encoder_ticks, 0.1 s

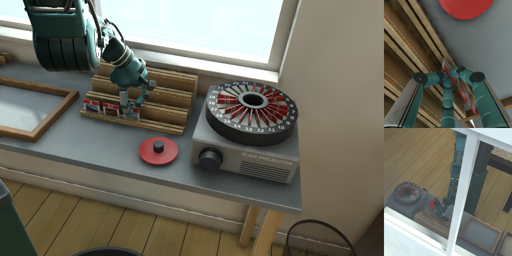R joints -50 2 76 -41 -74 -90, 332 195 54, 0 0 -100, -87 49 0, 0, tips 0 -7 152, 10 6 152, -6 3 152. Torso joints 838. Base. Camera -99 -412 591, 59 50 -63, 69 -72 7
1475,2076,2908,1581,1203,1024,0,0,-7,152,10,6,152,-6,3,152,838,0,0,2048

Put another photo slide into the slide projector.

1475,2070,2935,1584,1187,1009,26,0,14,138,-19,-11,129,24,-13,127,838,0,0,2048
